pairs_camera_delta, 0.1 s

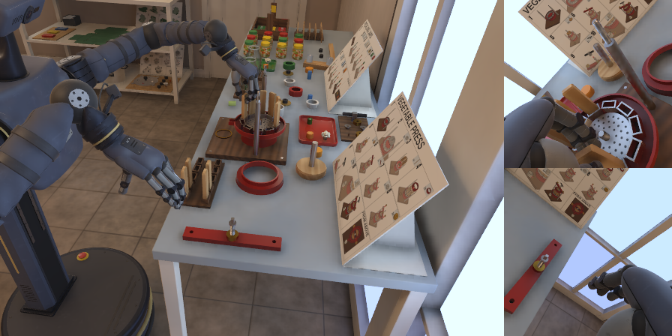R -199 49 747, -4 81 59, 99 11 -8, 96, tips 15 -12 123, 21 106 124, 4 106 125, -13 107 122, -28 104 102. L -24 -228 1225, 0 82 57, -91 -24 34, 10, tips 15 -35 125, 24 -60 126, 6 -60 126, -10 -43 56, -22 -42 51. Base. Camera 689, 4 -81 -59

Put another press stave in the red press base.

R: position x=+0 y=+0 z=+0 | L: position x=+0 y=-17 z=-16 rotation rx=-0.5 ry=+0.1 rz=-0.1 grip=+1 thumb thumb_x=+0 thumb_y=-1 thumb_z=+0 index index_x=+0 index_y=+1 index_z=+0 middle middle_x=+0 middle_y=+1 middle_z=+0 ring ring_x=+0 ring_y=+0 ring_z=+0 little little_x=+1 little_y=+1 little_z=+1 | base forward=+0 left=+0 turn_left=+0.0
